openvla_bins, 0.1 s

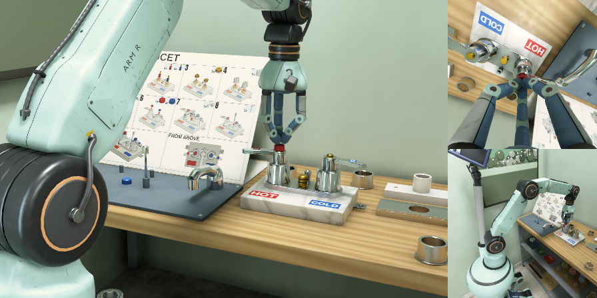R 111 -27 1093, -2 97 25, -90 -13 42, 0, tips 0 -8 148, 6 3 148, -7 4 148. Base. Camera 387, 1 -96 -26

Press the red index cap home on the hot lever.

128 130 129 128 128 128 0 128 128 128 128 128 128 129 128 128 128 128 128
